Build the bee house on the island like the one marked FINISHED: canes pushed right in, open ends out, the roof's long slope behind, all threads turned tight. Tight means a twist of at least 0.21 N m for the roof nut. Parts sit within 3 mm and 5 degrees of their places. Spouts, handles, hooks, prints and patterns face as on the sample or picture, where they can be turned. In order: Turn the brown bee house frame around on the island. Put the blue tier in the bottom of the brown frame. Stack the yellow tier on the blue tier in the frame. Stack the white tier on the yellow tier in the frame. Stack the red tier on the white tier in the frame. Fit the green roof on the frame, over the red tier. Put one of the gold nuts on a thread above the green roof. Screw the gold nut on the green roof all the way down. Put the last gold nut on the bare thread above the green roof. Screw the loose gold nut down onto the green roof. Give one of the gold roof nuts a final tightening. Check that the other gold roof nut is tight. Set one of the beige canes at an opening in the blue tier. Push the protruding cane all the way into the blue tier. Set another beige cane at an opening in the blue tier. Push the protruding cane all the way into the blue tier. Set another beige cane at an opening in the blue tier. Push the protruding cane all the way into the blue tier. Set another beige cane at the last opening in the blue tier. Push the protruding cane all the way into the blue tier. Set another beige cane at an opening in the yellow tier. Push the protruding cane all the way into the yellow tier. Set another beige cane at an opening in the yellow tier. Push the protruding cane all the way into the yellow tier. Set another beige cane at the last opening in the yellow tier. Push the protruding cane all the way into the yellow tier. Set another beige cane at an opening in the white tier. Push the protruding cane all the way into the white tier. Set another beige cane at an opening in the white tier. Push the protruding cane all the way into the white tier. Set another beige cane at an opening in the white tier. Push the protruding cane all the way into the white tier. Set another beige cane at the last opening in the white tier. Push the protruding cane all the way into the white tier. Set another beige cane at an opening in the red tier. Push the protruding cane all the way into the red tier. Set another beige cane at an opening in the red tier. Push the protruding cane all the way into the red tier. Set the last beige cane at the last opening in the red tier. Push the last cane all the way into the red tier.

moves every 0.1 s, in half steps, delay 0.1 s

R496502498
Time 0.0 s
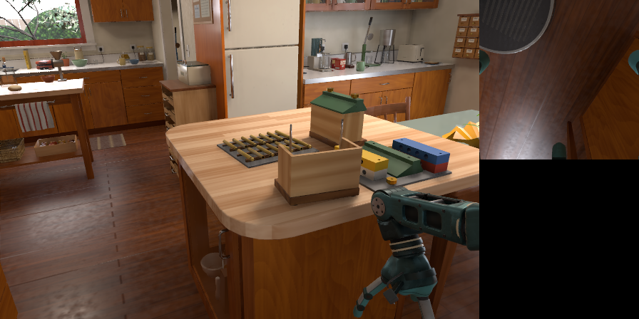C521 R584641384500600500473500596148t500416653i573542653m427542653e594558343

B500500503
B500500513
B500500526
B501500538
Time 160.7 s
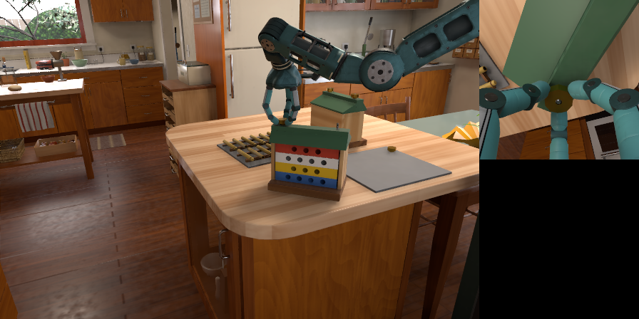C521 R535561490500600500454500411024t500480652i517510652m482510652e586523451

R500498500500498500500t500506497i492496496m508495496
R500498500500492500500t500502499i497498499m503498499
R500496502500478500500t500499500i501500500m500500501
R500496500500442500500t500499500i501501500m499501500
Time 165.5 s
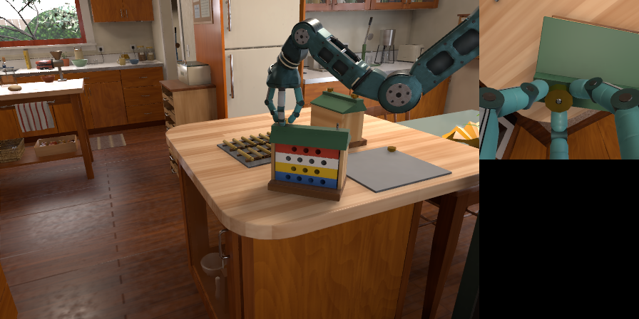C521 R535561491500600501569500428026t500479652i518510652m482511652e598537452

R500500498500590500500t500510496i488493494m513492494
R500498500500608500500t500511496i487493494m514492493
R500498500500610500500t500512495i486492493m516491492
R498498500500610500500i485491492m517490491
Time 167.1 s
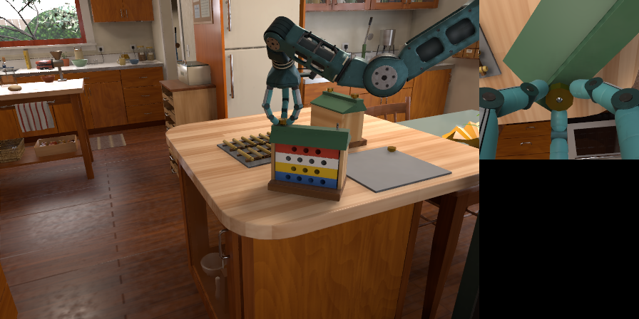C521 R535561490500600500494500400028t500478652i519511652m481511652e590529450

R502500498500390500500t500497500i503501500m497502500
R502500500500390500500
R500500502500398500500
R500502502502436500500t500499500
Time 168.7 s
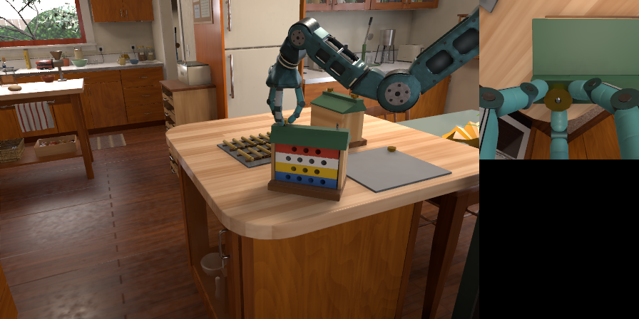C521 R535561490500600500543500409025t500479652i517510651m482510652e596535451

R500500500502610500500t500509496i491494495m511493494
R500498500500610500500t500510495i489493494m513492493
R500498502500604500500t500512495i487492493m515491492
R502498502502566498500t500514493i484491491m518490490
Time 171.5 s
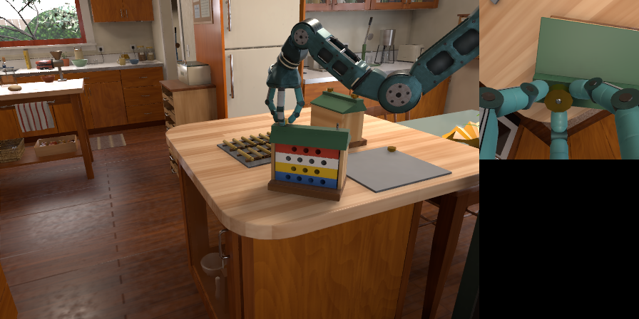C521 R535561490500600500559500419024t500480651i517510652m482510651e597536451

R498500500500608500500t500520490i476486484m525486484
R498498500500610500500t500517491i478487486m523487486
R498498500502610500500t500516492i480488487m521488487
R498498500502604498500t500515493i481489489m520488489
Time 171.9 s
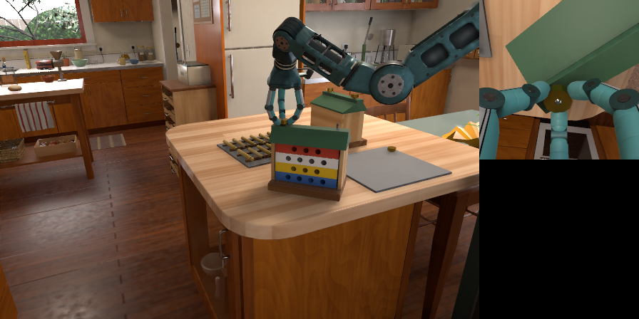C521 R535561490500600500482500402023t500480651i516509651m483510651e589528450

R498498502500566498500t500514493m519489489
R500498502500524500500i482490489
Rm518489490
hold
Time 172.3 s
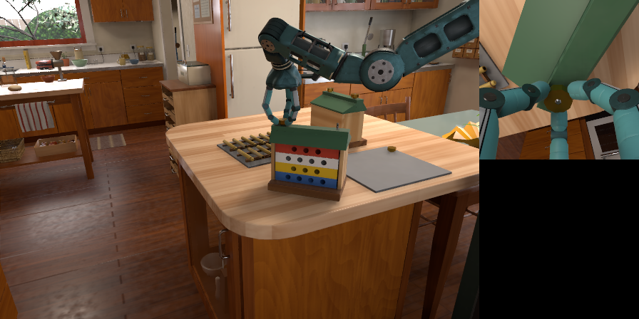C521 R535561490500600501454501411023t500480651i517510651m483510651e586524451

Rt500510496i487492493m514492493
R500498502500492500500t500503499i495497498m505497498
R500496502500478500500t500499500i501500500m499500500
R500498500500444500500t500499500
R500498500498408500500t500498500i501501500m499501500
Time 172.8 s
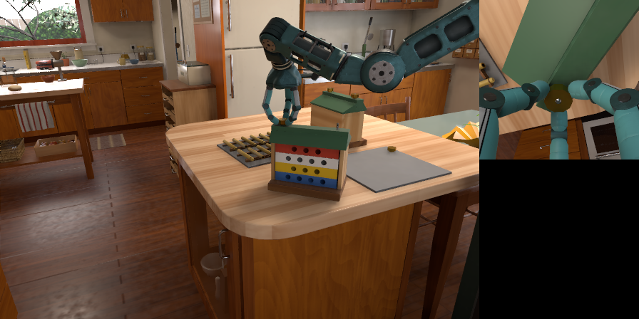C521 R535561490500600500466501406026t500479652i518511652m481511652e588527451

R500500500498392500500t500498499i501501499m498501499
R500500500500390500500
R502500500502390500500i501501500
R502500500500396500500
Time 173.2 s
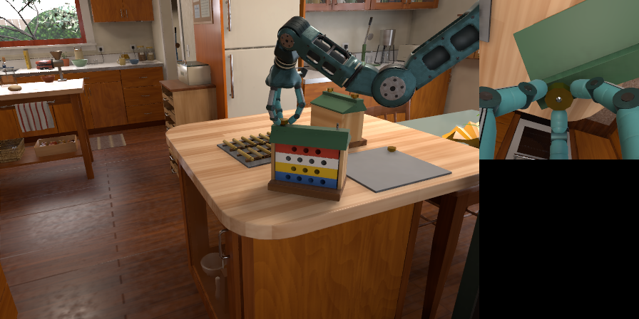C521 R535561490501600500543500410030t500476651i520511651m480512651e596535451

R502502502500434500500
Rm500500501
Rt500499501i501501500m499500501
hold
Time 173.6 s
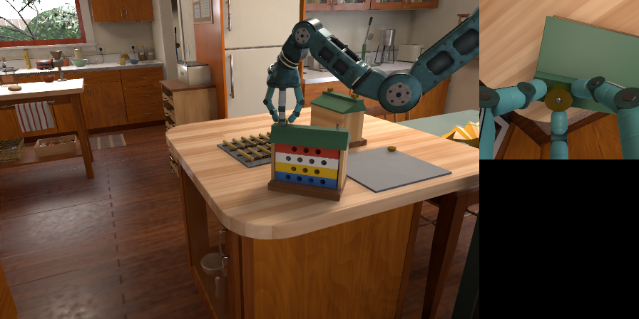C521 R535561491500600501575500434031t500476651i520512652m479512651e599537452

hold
R500498500500500500500t500499500i501501500m499501500
R500500500500502500500t500504501i497498501m503498501
R500502500500506500500
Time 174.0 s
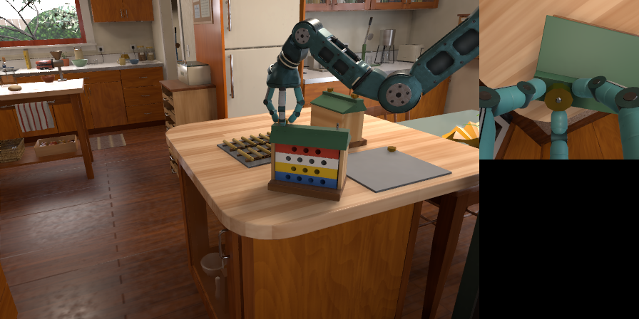C521 R535561490500600501575500434033t500475652i521512652m479512652e599537452

R500502500500508500500
R500500498500510500500t500502499i496498498m504498498
R500500498500532500500t500506497i492496496m508495496
R500500500500572500500t500503498i496498498m505497498
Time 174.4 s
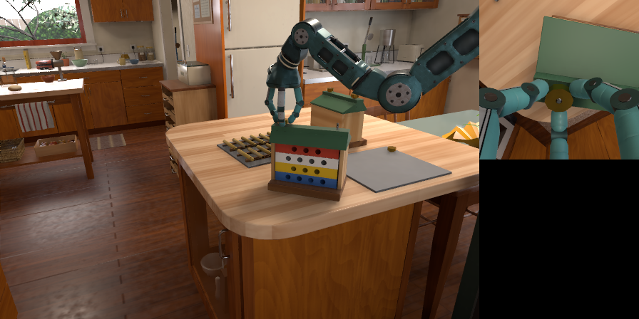C521 R535561490500600500569500427027t500478653i518510652m481511653e598536452

R500500500500600500500t500505498i495497498m505497498
R500500500500610500500t500507497i492495496m508495496
R500500500500612500500t500509496i490494495m511493494
R500498500502610500500t500511495i488493493m512493493
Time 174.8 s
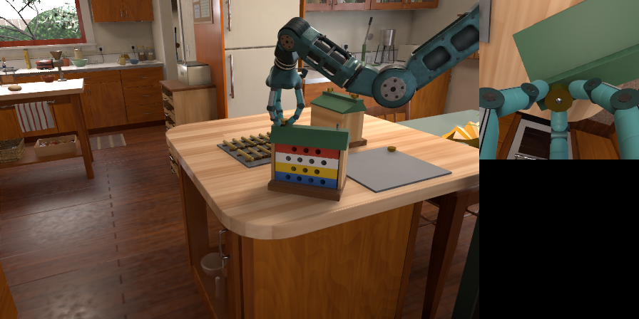C521 R535562490500600500502500400025t500479652i517510652m482510652e590529450

R502498500502586500500t500512494i486491492m514491492
R502498500502542500500t500514494i484490491m516490491
Rt500514493i483489490m517490490
Rt500515493i481489489m519489489
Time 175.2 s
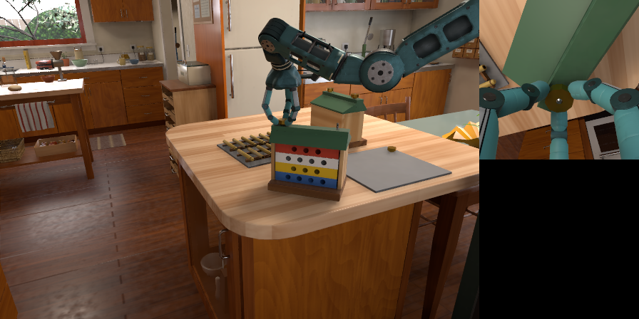C521 R535562490500600501454501411023t500480651i517510651m483510651e586524451

hold
R502496500500496500500t500508497i490494496m510494496
R502496500500488500500t500499500i499500500m500500501
R502496500498462500500i501500500m499500500
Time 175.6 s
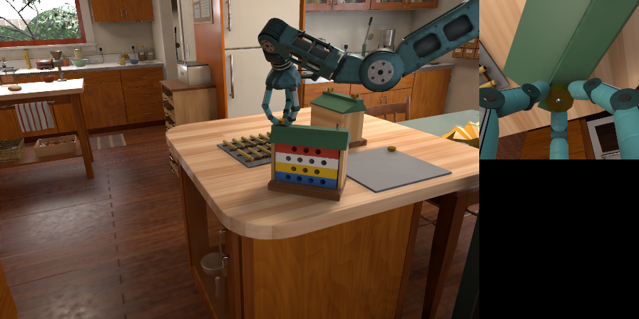C521 R535562490500600501456501410024t500480652i517510652m482510652e586524451

R502498500498424500500t500498500i501501500m499501500
R502498498500398500500t500498500i501501499m499501499
R502500500500390500500i502501499m499501499
R500500500500388500500
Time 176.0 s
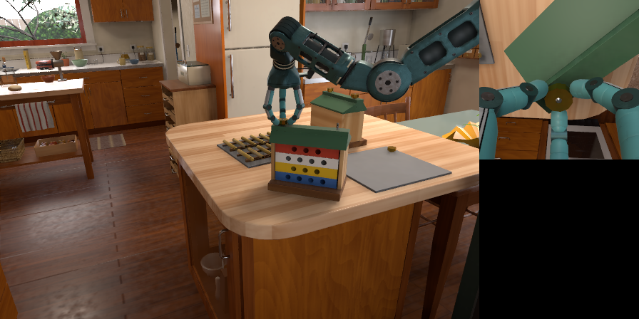C521 R535561490500600500514500401029t500477652i519511652m481511652e593533450

R500500500500388500500
R500500502500414500500
R500500502500460502500t500499500i501501501m499501501
Rt500498500i502501501m498501501
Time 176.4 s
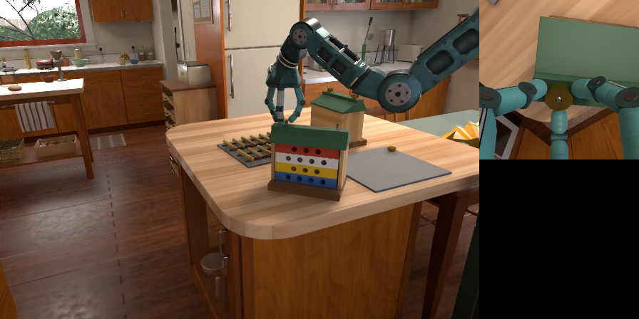C521 R535561491501600501574500433031t500476652i521512651m480512651e599537452

R500500498500500500500
hold
R500500500500502500500t500504500i497498500m504498500
R502502500500506500500
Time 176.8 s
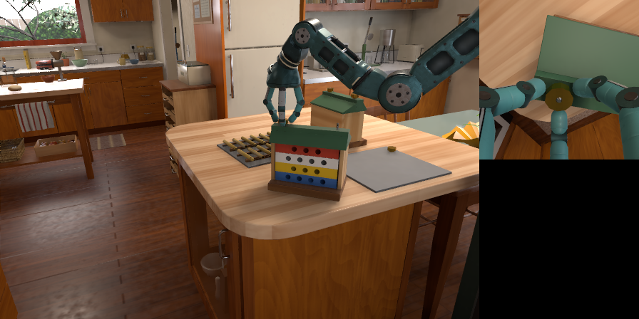C521 R535561490500600500575500434034t500475652i522513652m478513652e599537452

R502502500500508500500
R500500500500510500500m502499499
R500500500500532500500t500509496i488493494m513493493
R500500500500572500500t500512494i485491492m516491491
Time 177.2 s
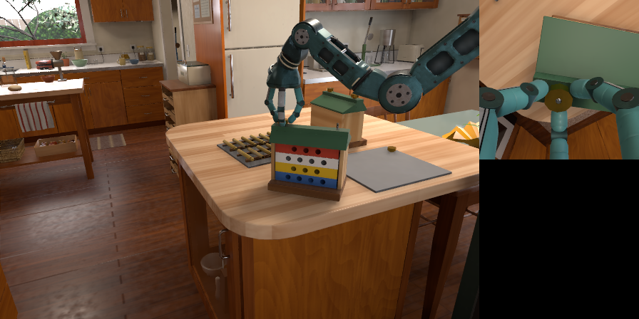C521 R535561490500600500569500428027t500478652i519511652m481511652e598536452

R500500500500600500500t500509496i490494495m512493494
R500498500500610500500t500510496i489494495m513492494
R500498500500612500500t500512495i486492493m516491492
R500498500502612500500t500515493i483490490m519489489
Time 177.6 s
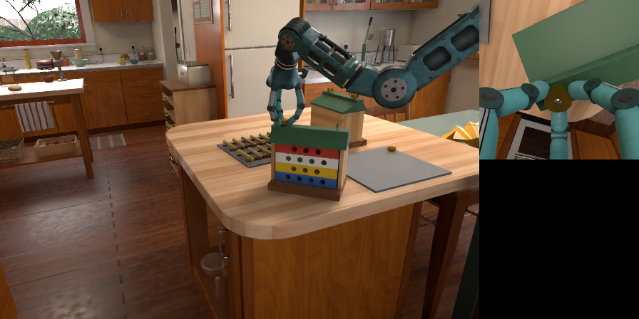C521 R535562490500600500503500400024t500479651i517510651m483510651e590530450

R500498502502586500500t500517492i481489489m521488488
R500498502502542498500t500518491i480488487m522487486
Ri479488487m523486486
Ri480488488m522487487
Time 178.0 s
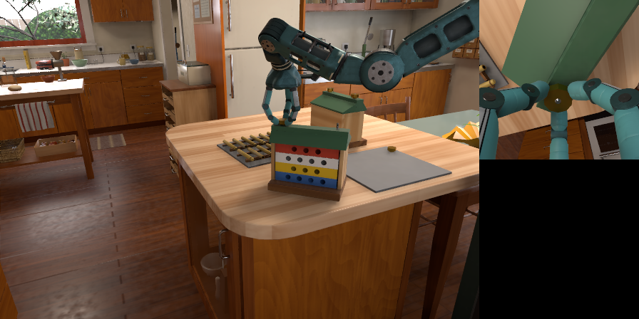C521 R535562490501600501454501411023t500480651i516509651m483510651e585523451

Rm521487487
R502498502498494502500t500509496i490494495m511493494
R502496502498486502500t500500501i499500500m501500500
R502496502500462500500t500499500i501500500m499500500
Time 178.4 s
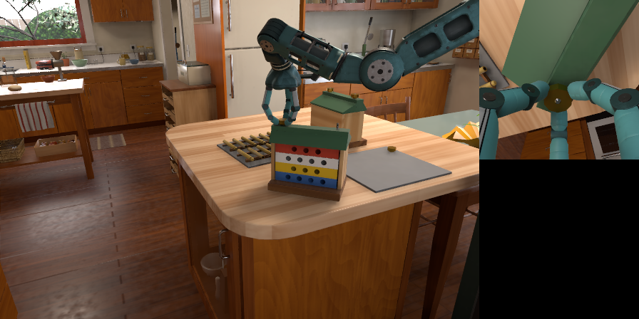C521 R535562490500600500456500410023t500480651i517510651m483510651e586524451

R500498502500424500500t500498500i501501500m499501500
R500498500500396500500t500498499i501501499m499501499
R502500500500388500500
R502500500500388500500t500499499
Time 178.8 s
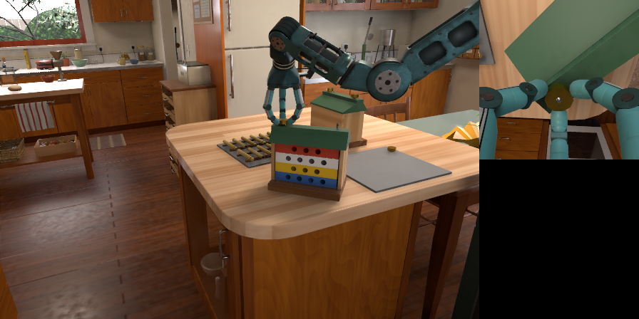C521 R535561490501600500514500401029t500477652i519511651m481511652e593533450

R500500500500390500500
R500500502500414502500m499501500
R500500502500458502500
Rt500499501i501501501m498501501
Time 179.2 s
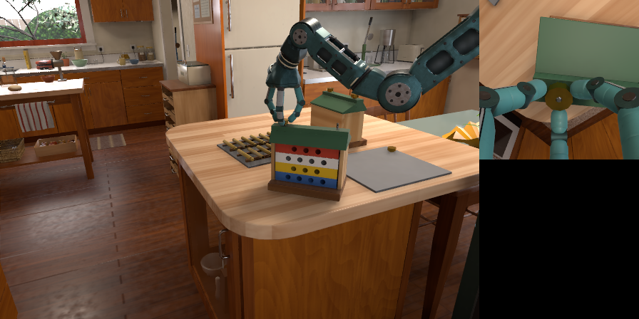C521 R535561491500600501574501433030t500476651i519511651m480512651e599537452

hold
Rt500499501i502501501
R500500500500504500500t500503501i498499501m503498501
R502502500500506500500
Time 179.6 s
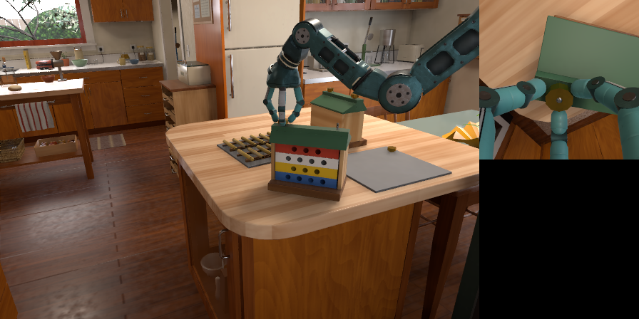C521 R535561490500600501575501434033t500475652i520512652m479512652e599537452

R500502500500508500500t500504500m504498500
R500502498500510500500t500503499i496498499m505497498
R500500498500532498500t500508496i490494495m511494494
R502500500498572498500t500509496i489494494m512493494
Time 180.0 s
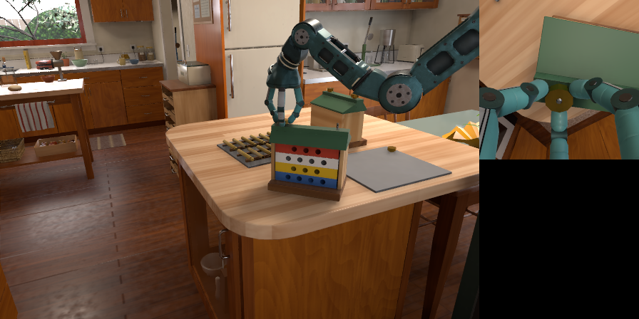C521 R535561490500600501569501428026t500478652i518510652m482511652e598536451

R500500500500600500500t500510496i489494494
R500498498502610500500t500511495i488493493m513492493
R500498498502612500500t500513494i485491491m516491491
R500498500500612500500t500515493i483490490m518489490
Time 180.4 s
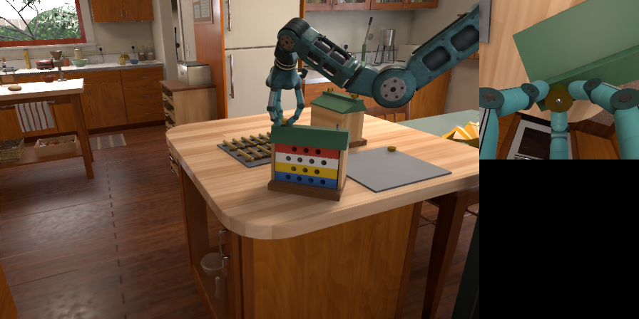C521 R535562490500600500503500400024t500479652i517510651m483510652e590529450

R500498500502586500500t500516492i481489489m520488488
R500498500502542500500
Rt500513494i484490491m517490491
Rt500510495i487492493m513492493
